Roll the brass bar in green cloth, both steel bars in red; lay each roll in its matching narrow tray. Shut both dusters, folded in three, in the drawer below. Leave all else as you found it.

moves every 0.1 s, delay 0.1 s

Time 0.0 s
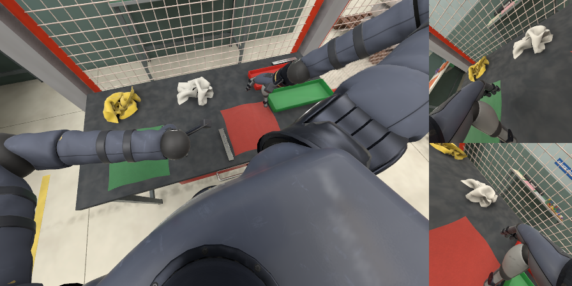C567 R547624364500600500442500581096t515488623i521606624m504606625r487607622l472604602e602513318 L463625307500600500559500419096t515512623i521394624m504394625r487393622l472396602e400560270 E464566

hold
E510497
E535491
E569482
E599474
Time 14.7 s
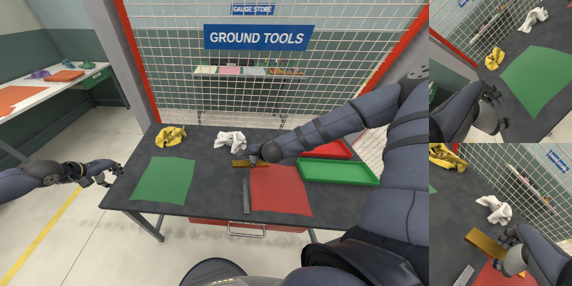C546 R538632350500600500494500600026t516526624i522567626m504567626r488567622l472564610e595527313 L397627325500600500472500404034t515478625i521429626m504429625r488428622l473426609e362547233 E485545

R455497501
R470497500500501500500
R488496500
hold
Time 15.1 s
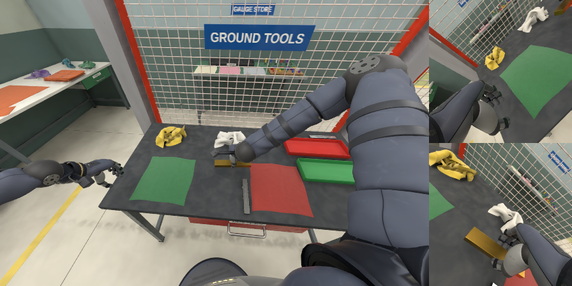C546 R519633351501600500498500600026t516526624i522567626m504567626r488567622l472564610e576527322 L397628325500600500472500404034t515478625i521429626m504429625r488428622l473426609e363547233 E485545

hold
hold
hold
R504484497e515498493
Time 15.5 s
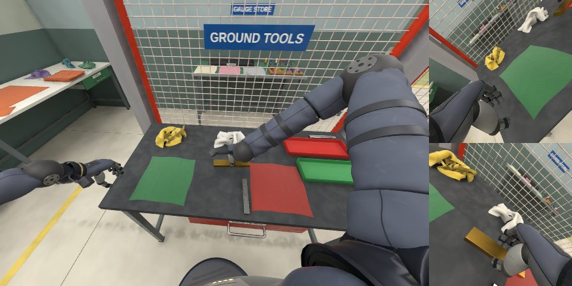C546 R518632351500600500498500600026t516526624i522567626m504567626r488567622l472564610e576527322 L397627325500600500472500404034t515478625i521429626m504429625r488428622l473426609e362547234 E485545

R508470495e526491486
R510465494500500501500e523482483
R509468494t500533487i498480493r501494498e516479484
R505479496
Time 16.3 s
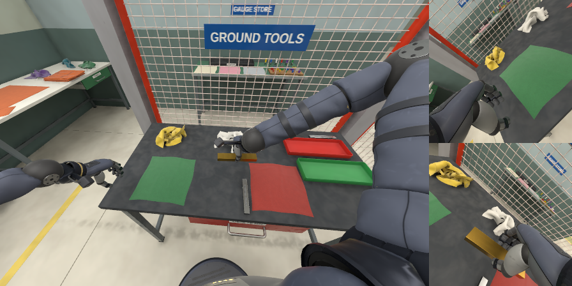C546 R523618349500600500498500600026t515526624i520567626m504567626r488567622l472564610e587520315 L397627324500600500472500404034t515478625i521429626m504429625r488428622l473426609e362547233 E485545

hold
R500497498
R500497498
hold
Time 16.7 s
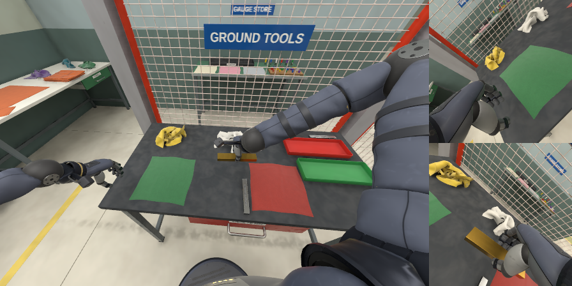C546 R523618349500600500498500600026t515526624i520567626m504567626r488567622l472564610e587520315 L397627325500600500472500404034t515478625i521429626m504429625r488428622l473426609e362547234 E485545

hold
hold
R502496500
R507495502500502500500
R514492506500503500500
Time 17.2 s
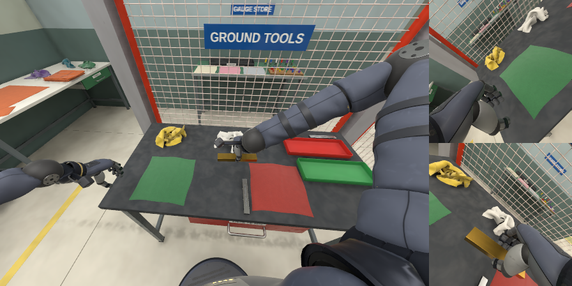C546 R524618349500600500498500600026t515526624i520567626m504567626r488567622l472564610e588520315 L397627325500600500472500404034t515478625i521429626m504429625r488428622l473426609e362547233 E485545

R522490509501504500500
R530488510501505500500r500495499
R537486511500507500500e525495479
R542485511500508500500e527494475
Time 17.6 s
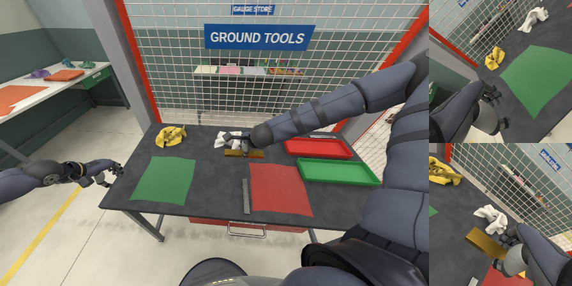C546 R533615352499600500504500600026t515526624i520567626m504567626r488567622l472564610e595519310 L397627324500600500472500404034t515478625i521429626m504429625r488428622l473426609e362547233 E485545

R546485509500509499500e530497472
R550486505500510499500e532503469
R551489501500511500500e533508467
R551493496500511500500e532514466
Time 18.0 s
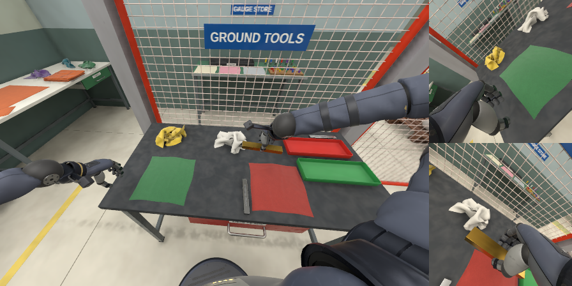C546 R556610357500600500520500598026t515526624i520567626m504567626r488567622l472564610e613520294 L397627324500600500472500404034t515478625i521429626m504429625r488428622l473426609e362547233 E485545

R547498492500510499500e530520467
R540503489500508499500e527526469
R531505488500506499500e524530471
R521506490e518532477
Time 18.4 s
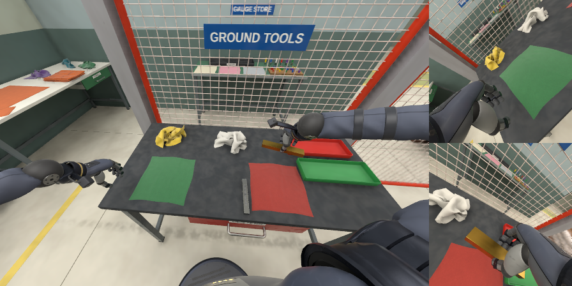C546 R574610354499600500533500595026t515526624i520567626m504567626r488567622l472564610e623528283 L397627325500600500472500404034t515478625i521429626m504429625r488428622l473426609e362547233 E485545

R511507492e513532483
R502509493500498499500e510535487
R491510494500495499500e507546492
R482509497500493500500e502550497 Le500499501
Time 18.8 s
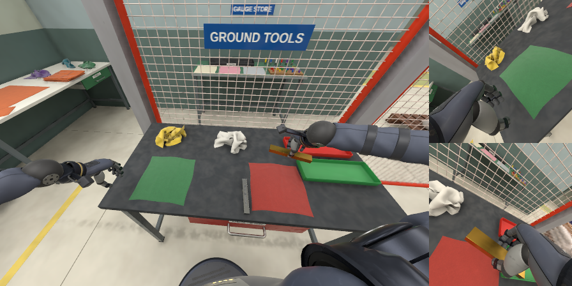C546 R579616350500600500533500595026t515526624i520567626m504567626r488567622l472564610e630550273 L397627325500600500472500404034t515478625i521429626m504429625r488428622l473426609e362547233 E485545

R476507499500492500500e496545504
R472505500501491500500e491539509
R469502501501490500500e490533511
R468500502500490500500e488528514
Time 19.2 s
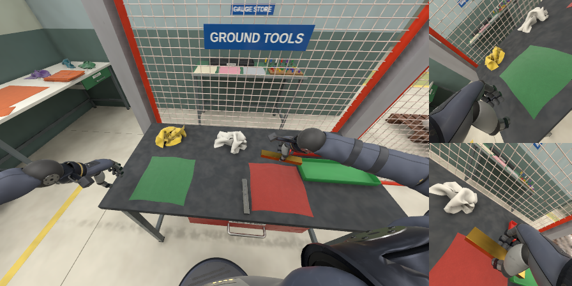C546 R570620350500600500522500598026t515526624i520567626m504567626r488567622l472564610e628565275 L397627325500600500472500404034t515478625i521429626m504429625r488428622l473426609e362547233 E485545

R469497502500490500500e487524515
R472496502500491500500e488517515
R475495501500492500500e489513514
R479494501501493500500e491509511
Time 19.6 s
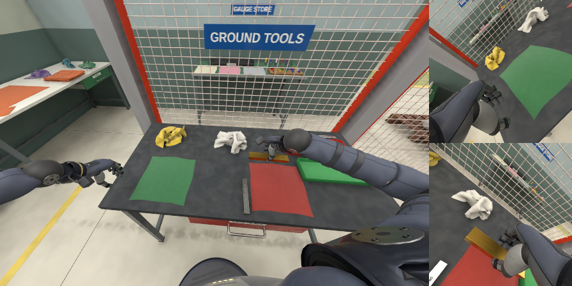C546 R557621351500600500507500600026t515526624i520567626m504567626r488567622l472564610e623576281 L397627325500600500472500404034t515478625i521429626m504429625r488428622l473426609e362547233 E485545

R484495500500495500500e493507509
R490495500500497501500e496503506
R495496500500498501500e499501502
Re500499500
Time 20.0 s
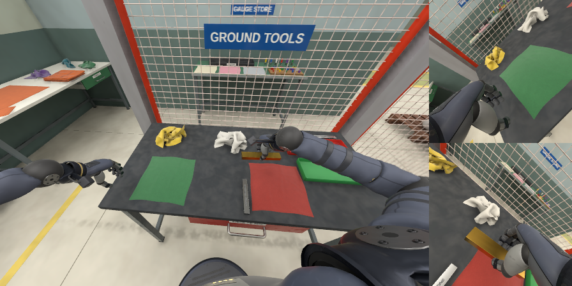C546 R550619352500600500499500600026t515526624i520567626m504567626r488567622l472564610e620579285 L397627325500600500472500404034t515478625i521429626m504429625r488428622l473426609e362547233 E485545

hold
hold
hold
R486498500
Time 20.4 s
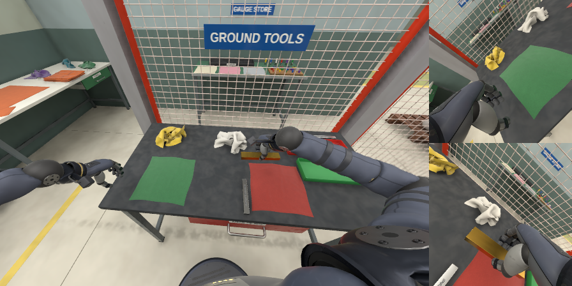C546 R549620352500600500498500600026t515526624i520567626m504567626r488567622l472564610e619580285 L397627325500600500472500404034t515478625i521429626m504429625r488428622l473426609e362547233 E485545

R471500501
R459502501500501499500
R454503501
R451504501501501500500
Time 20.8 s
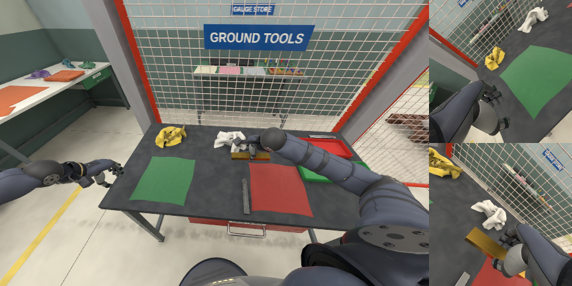C546 R536622352500600499499501600026t515526624i520567626m504567626r488567622l472564610e610589292 L397627325500600500472500404034t515478625i521429626m504429625r488428622l473426609e362547233 E485545

R452504500
R453504499500501500500e457518521
R454504499500501500500e457513519
R455504499e458511516
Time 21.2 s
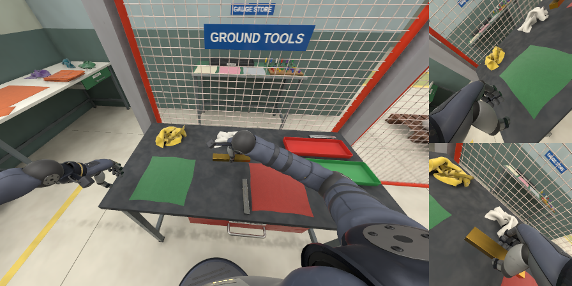C546 R515625353500600500501500600026t515526624i520567626m504567626r488567622l472564610e591599302 L397627325500600500472500404034t515478625i521429626m504429625r488428622l473426609e362547233 E485545

R455504499500501500500e458509513
R455504498e457508511
R455504496501501500500e457506508
R454504493501502501500e457505506
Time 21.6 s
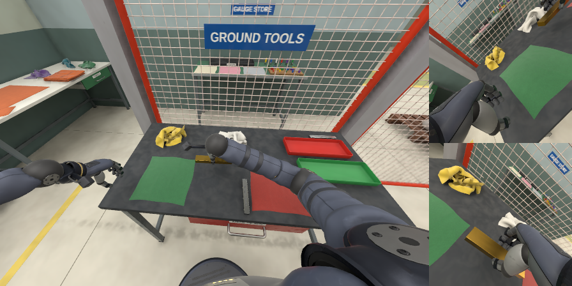C546 R495628352501600500502500600026t515526624i520567626m504567626r488567622l472564610e572604308 L397627325500600500472500404034t515478625i521429626m504429625r488428622l473426609e362547233 E485545

R453503492500502501500e456503504
R454504490500502500500e456502502
R454504488e457501499
R456504487500501500500e458500497
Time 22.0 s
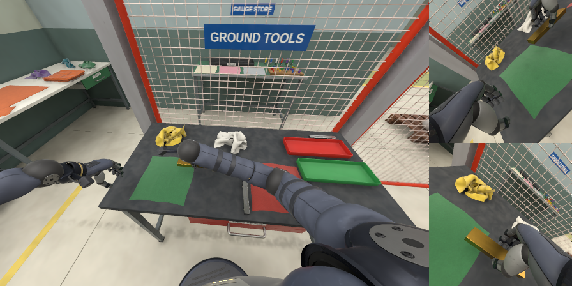C546 R474631349500600500505500600026t515526624i520567626m504567626r488567622l472564610e552605310 L397627325500600500472500404034t515478625i521429626m504429625r488428622l473426609e362547233 E485545

R458504487500502500500e460498495
R461506487e463498493
R463506488501501501500e467493496
R466507488501501501500e472486502
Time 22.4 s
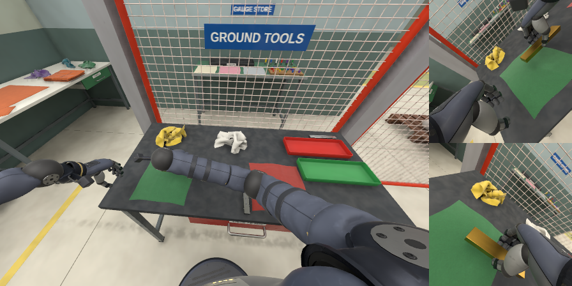C546 R456635343501600499507500600026t515526624i520567626m504567626r488567622l472564610e534605307 L397627325500600500472500404034t515478625i521429626m504429625r488428622l473426609e362547233 E485545

R469508489500501501500e475482504
R472512489500501500500e475483502
R474513489500501500500e476484500
R479514490e481488499
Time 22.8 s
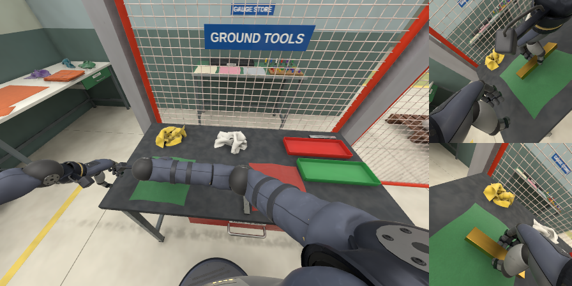C546 R440642338500600500509500600026t515526624i520567626m504567626r488567622l472564610e519597307 L397627325500600500472500404034t515478625i521429626m504429625r488428622l473426609e362547233 E485545

R486513493e486491499
R494511497e493494500
R500509499e498497501
R501507499e500498502
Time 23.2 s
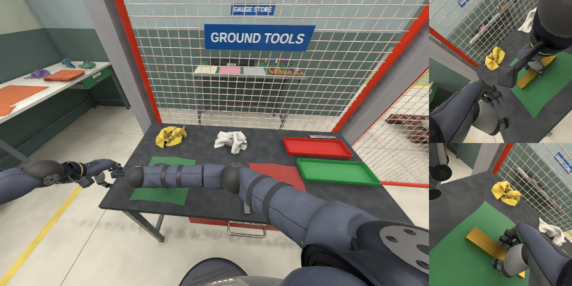C546 R436649336500600500509500600026t515526624i520567626m504567626r488567622l472564610e515595307 L397628325500600500472500404034t515478625i521429626m504429625r488428622l473426609e362547233 E485545

R501504499e499498502
R500500500e499497502
Re499497502
hold
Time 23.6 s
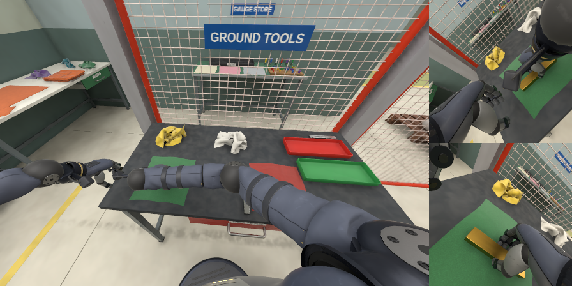C546 R436651336500600500509500600026t515526624i520567626m504567626r488567622l472564610e515594308 L397627325500600500472500404034t515478625i521429626m504429625r488428622l473426609e362547234 E485545

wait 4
R501498500
hold
hold
R501500500t500517495i501490497m500495498r500497499
Rt500499500i500499500m500499500r500499500
Rt500499500i500502500m500502500r500502500l500502500
Rt500498500i499503500m500503500r500504500l500503500
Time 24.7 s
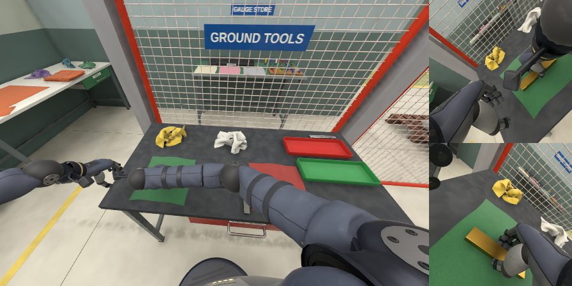C546 R436651337500600500509500600029t516523625i520568626m504568626r488567622l472564610e515594308 L397627325500600500472500404034t515478625i521429626m504429625r488428622l473426609e362547234 E485545

Rt499498500i499504500m500505500r500505500l500505500
Rt499493500i500507500m500508500r500508500l500511500
Rt500494500m500506500l500511500
Rt500496500i501504500m500503500
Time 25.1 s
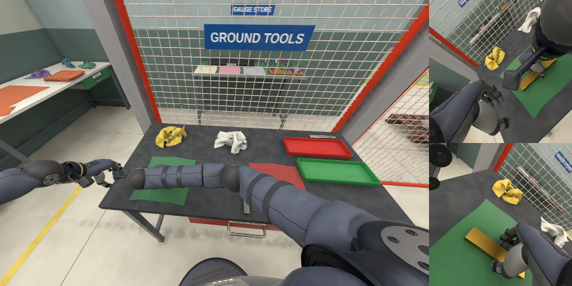C546 R436651337500600500509500600039t515519625i520573626m504574626r488574622l472572610e515594308 L397627325500600500472500404034t515478625i521429626m504429625r488428622l473426609e362547234 E485545

Rt501500500i501501500
Rt500501500
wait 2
R501490500 L501501500
R501482499500499500500e503489509 L502503500
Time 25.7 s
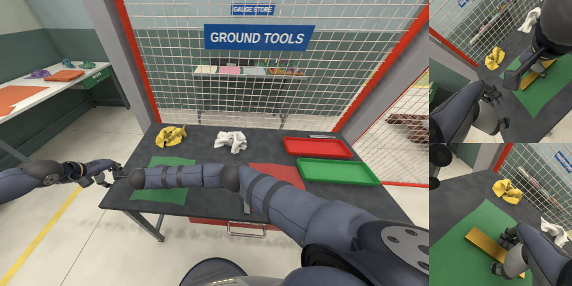C546 R436651337500600500509500600042t515518625i521576626m504575626r488576622l472577610e515594308 L397627325500600500472500404034t515478625i521429626m504429625r488428622l473426609e362547234 E485545

R502482497500497500500e505484513 L504507500
R506486495500496500500e509490511 L506510499
R515492488500495500500e519499510 L510513499
R523498481500494500500 L513516498
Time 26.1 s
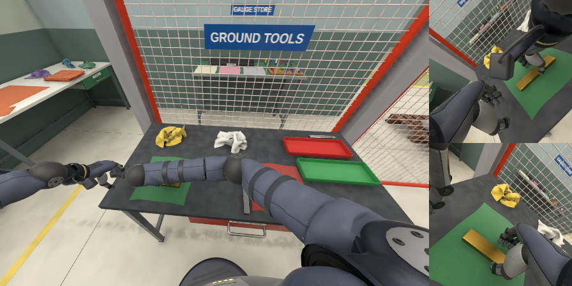C546 R438643335500600500505500600042t515518625i521576626m504575626r488576622l472577610e518589312 L399630325500600500472500404034t515478625i521429626m504429625r488428622l473426609e363548235 E485545

R530501476500493500500 L515518497
R532501474499493500500 L517519497
R527502477499493500500 L516519498
R520504482500494499500e518503503 L513518498
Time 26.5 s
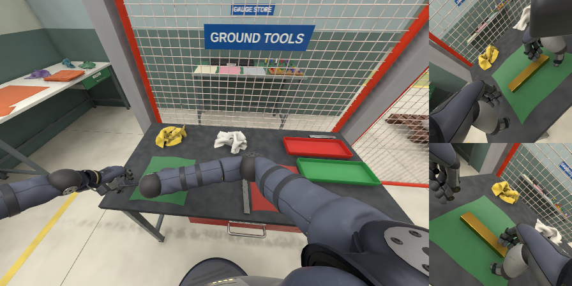C546 R451643324499600500494500600042t515518625i521576626m504575626r488576622l472577610e534593316 L406639323500600500472500404034t515478625i521429626m504429625r488428622l473426609e363553240 E485545

R515508486500496499500e514502502 L511517498
R511510490499497500500 L510516497
R508511492499497500500 L509513498
R505509495500498500500 L506509499
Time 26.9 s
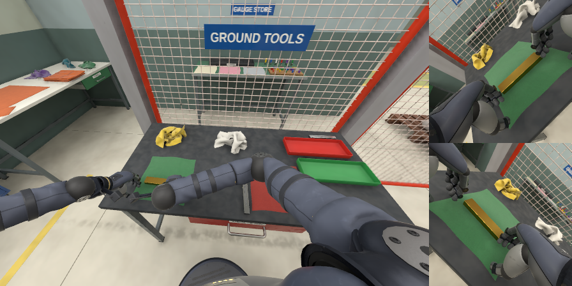C546 R458647318500600500487500599042t515518625i521576626m504575626r488576622l472577610e539595317 L411647322500600500472500404034t515478625i521429626m504429625r488428622l473426609e365558243 E485545

L503505499
hold
R500500500
L500500500
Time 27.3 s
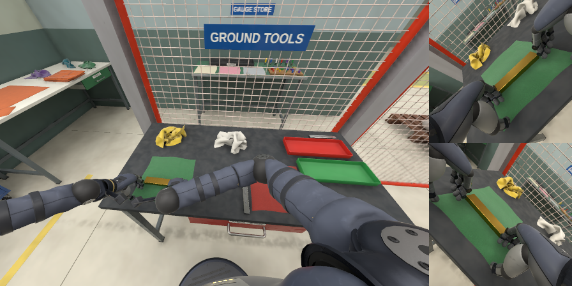C546 R458649318500600500486500599042t515518625i521576626m504575626r488576622l472577610e540596316 L412649322500600500472500404034t515478625i521429626m504429625r488428622l473426609e365559243 E485545

L500500500
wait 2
L499499501
hold
L500500500
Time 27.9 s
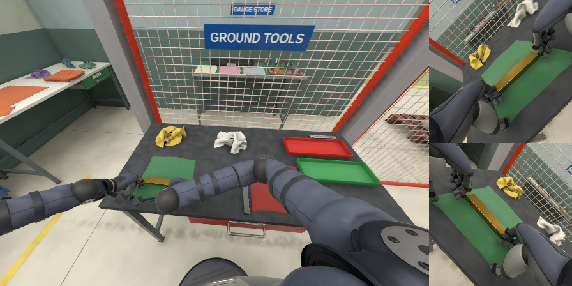C546 R458649318500600500486500599042t515518625i521576626m504575626r488576622l472577610e540596316 L412649323500600500472500404034t515478625i521429626m504429625r488428622l473426609e365559243 E485545

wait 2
R500501501t500504500i500497500m500499500r500495500l500496500 L500501501
R500502501t501515498i500492499m500496499 L500502502
R500503501t500504499i500497499m500498499 L501503502
R500504501t501515496i500491498m500494498 L501503502
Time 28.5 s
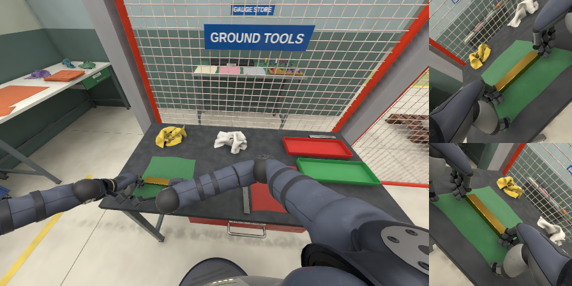C546 R458649318500600500486500599036t515522624i521573626m504574625r488573622l472575610e540596316 L412649323500600500472500404034t515478625i521429626m504429625r488428622l473426609e365559244 E485545

R500504500t499495501i500501501m500498501 L501503501
R500504500i500501501m500499501 L500504501
R500503500 L500504500
R500502500 L500503500
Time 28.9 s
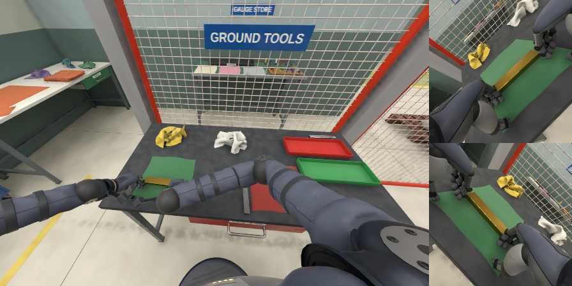C546 R458651318500600500486500599031t515525624i521570626m504571625r488571622l472574610e540597316 L412651324500600500472500404034t515478625i521429626m504429625r488428622l473426609e366561245 E485545

hold
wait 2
R500501500 L500501499
R500502500t501499500
L500502500
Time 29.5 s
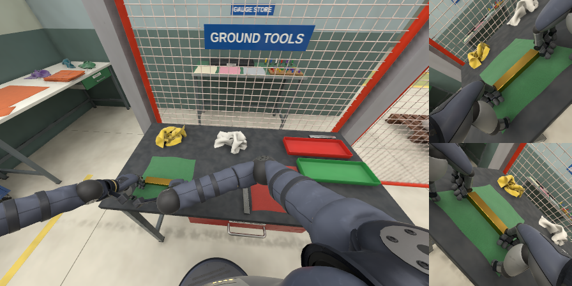C546 R458652318500600500486500599032t515523624i521571626m504571625r488571622l472574610e540597316 L412652324500600500472500404034t515478625i521429625m504429625r488428622l473426609e366561245 E485545

hold
hold
R500502501t500503500i500495500m500496500r500495500l500496500 Lt500495500i500504500m500504500r500504500l500504500
R500502502t500504500i500494500m500495500r500494500 L500501501t500494500i500505500m500505500r500505500l500505500
R500502502i500494500m500495500r500494500l500496500 L500501502i500505500m500505500r500505500l500505500
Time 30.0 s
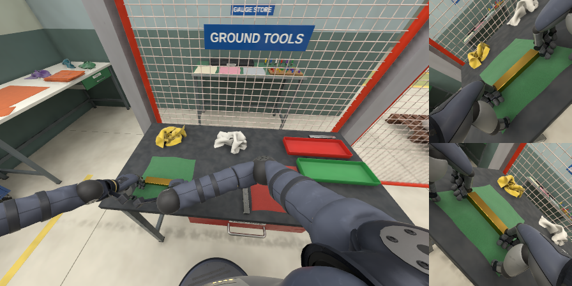C546 R458652319499600500486500599030t515524624i521569626m504569625r488569622l472572610e540597316 L412652324500600500472500404031t515476625i521430626m504431625r488430622l473428609e365561245 E485545

R500502502t500504500i500493500m500495500r500494500l500495500 L500502503t500495500i500506500m500505500r500505500l500505500
R501502502t500504500i500493500m500495500r500494500l500495500 Lt500495500i500506500m500505500r500505500l500505500
R501502502t500504500i500493499m500495500r500494500l500494500 L500502502i500506500m500505500r500505500l500505500
R500502502t500504500i500492499m500495500r500494499l500494500 L501502502t500495500i500507500m500505500r500505500l500505500
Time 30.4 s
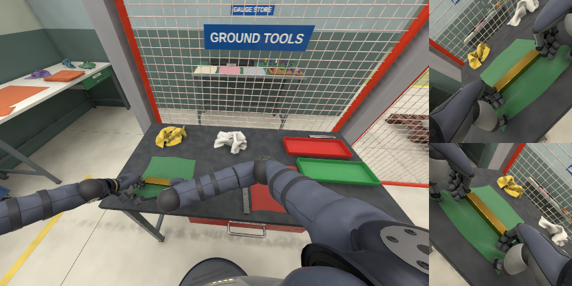C546 R458651320499600500486500599019t515529624i521563626m504563625r488561622l472566610e540597316 L412651325500600500472500404019t515470625i521436626m504437625r488436622l472434609e366561246 E485545

R500502502t500504500i500492499m500495500r500494500l500494500 L501502502t500495500i500507500m500505500r500505500l500505500
R500502502t500504500m500495500r500494500l500494500 L500502501t500495500i500507499m500505500r500505500l500505500
R500502502t500504500i500493500m500495500r500495500l501494500 L500502501t500495500i500508499m500505500r500505500l500505500
R500502501t500504500i500493500m500495500r500494500l501494500 L500502501500500500500t500495500i500508499m500505500r500505500l500505500
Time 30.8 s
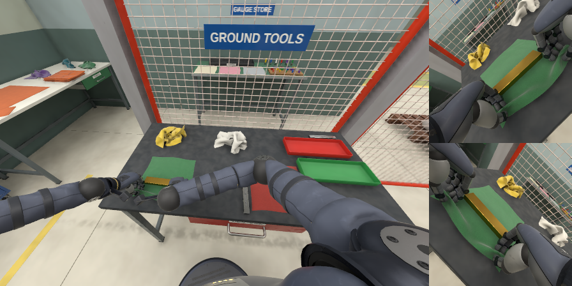C546 R458651321499600500486500599008t515534624i521556626m504556626r488553622l472558610e540596316 L413651326500600500472500404006t515464625i521443626m504444625r488443622l472441609e366561247 E485545

R500502501t500505500i500493499m500495500r500494500l500494499 L500502501t500495500m500505500r500505500l500505500
R500502501t500505500i500492498m500494500r500495500l500494499 L500502502t500495500i500507499m500505500r500506500l500505500
R500502501t500505500m500494500l500495500 Lt500494500i500507499m500505500r500506500l500505500
Rt500506500m500495500 L500502501t500493499m500506499r500506500l500505500
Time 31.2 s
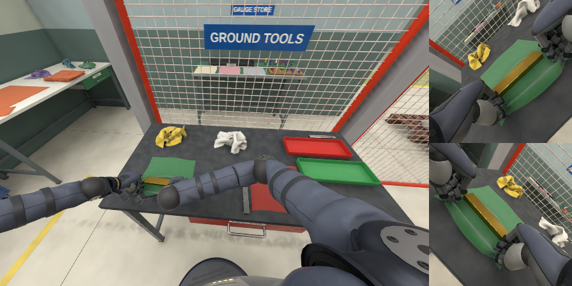C546 R458651321500600500486500599000t515537625i522551626m504550626r488547622l472550609e540596316 L413651327500600501472501404000t515461626i522448626m504449626r487450622l472447609e366561248 E485545

R501502501t500503499i499497499m500498499 Lt501490497i499507498m500503499l501504500
Rt501517494i498490496m500495497 Lt502476490i498514494m500507496
Rt503530487i498483492m501491495 Lt504464482i497520491m501510494
Rt505539480i497478489m501489494 Lt505461480i496522490m501511494
hold
